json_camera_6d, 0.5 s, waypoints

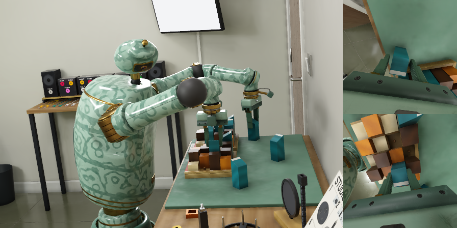R 160 108 1748, 9 97 23, 98 -6 -17, 37. L 365 44 2093, 11 97 22, -57 24 -78, 54. Base. Camera 638, -10 -97 -23
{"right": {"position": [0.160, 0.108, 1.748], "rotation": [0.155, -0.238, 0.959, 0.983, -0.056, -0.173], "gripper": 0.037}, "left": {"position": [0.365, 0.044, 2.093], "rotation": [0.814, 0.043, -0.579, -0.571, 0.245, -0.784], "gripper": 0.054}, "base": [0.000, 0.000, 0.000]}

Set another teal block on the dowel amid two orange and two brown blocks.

{"right": {"position": [0.161, 0.127, 1.752], "rotation": [0.155, -0.238, 0.959, 0.984, -0.052, -0.172], "gripper": 0.027}, "left": {"position": [0.365, 0.044, 2.093], "rotation": [0.814, 0.043, -0.579, -0.571, 0.244, -0.784], "gripper": 0.054}, "base": [0.000, 0.000, 0.000]}
